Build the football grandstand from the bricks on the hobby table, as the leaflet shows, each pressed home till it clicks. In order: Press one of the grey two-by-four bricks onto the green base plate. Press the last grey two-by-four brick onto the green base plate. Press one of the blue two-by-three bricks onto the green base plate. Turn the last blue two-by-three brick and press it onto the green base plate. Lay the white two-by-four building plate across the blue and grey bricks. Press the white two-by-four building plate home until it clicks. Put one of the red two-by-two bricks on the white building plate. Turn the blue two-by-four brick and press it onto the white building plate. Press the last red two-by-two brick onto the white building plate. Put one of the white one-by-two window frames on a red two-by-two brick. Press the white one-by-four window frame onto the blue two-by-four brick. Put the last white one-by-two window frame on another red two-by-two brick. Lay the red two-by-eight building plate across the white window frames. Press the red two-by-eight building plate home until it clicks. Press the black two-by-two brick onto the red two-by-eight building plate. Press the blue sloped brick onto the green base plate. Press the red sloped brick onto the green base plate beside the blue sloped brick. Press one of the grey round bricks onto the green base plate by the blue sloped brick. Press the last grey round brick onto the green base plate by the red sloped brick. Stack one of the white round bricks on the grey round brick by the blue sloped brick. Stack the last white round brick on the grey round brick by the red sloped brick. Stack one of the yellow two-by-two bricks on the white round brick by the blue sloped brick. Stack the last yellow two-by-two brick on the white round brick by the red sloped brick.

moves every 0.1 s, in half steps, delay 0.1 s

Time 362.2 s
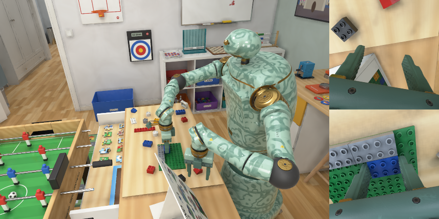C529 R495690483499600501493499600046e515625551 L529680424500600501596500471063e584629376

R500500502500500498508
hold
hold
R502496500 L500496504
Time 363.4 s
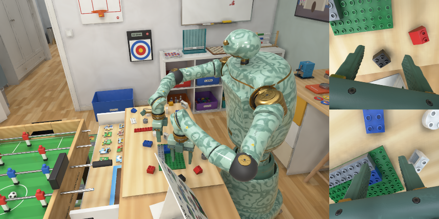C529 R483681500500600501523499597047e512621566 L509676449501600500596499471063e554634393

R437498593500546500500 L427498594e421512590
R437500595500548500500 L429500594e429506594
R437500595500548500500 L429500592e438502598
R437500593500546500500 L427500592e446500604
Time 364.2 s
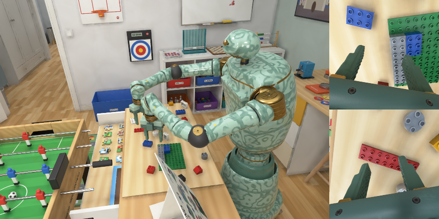C529 R454682542500600500583500556047e513621584 L477678489501600500596499471063e529634440

R442506584500542502500 L458534553
R449514575500538502500 L476528531
R464522554502528500500 L488516513
R476524531502516500500
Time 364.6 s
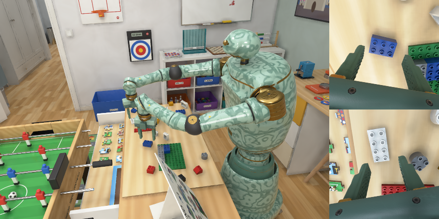C529 R444684558500600500595500533047e512621582 L471683498501600500596499471063e528633453

R490514513502508502500
R498502502
hold
hold
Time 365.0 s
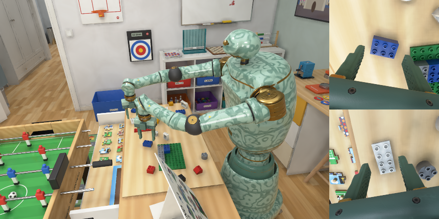C529 R442686561500600501596500527047e512622577 L470684498500600500596500470063e528634453

L500512500
L500524502500502500500
L502532502
L502532500
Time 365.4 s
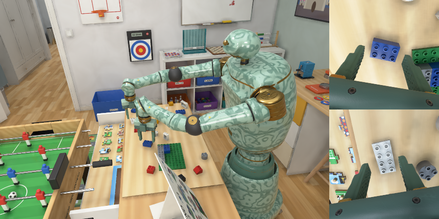C529 R442686560500600501596500528047e512622577 L470687498500600500595500470063e528635454

L500522498
L500510500
L502502500
hold
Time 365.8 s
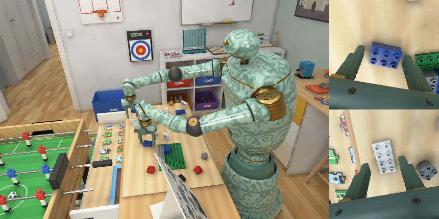C529 R442686560499600501596500528047e512622577 L470692498500600500595500470063e529637455

hold
L500498500500500500460
L500498500500500500460
L502498500500500500460
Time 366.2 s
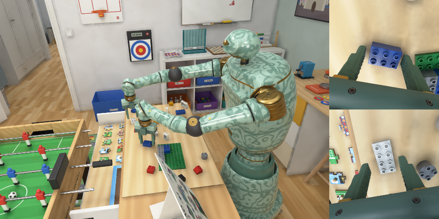C529 R442686560500600501596500528047e512622577 L470692498500600500595500470047e529637455

L502500500500500500490
L502500500500500500490
L502498500500500500490
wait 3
L500500500
hold
hold
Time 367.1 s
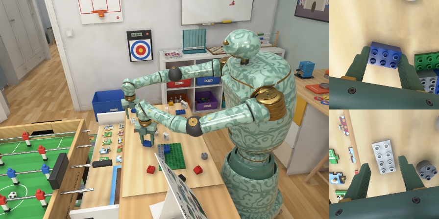C529 R442686560499600501596500528047e512622577 L470692498500600500595500470046e529637455

L507482493500490500500
L512462485500478500500
L521444472500458500500
L533438461500438500500
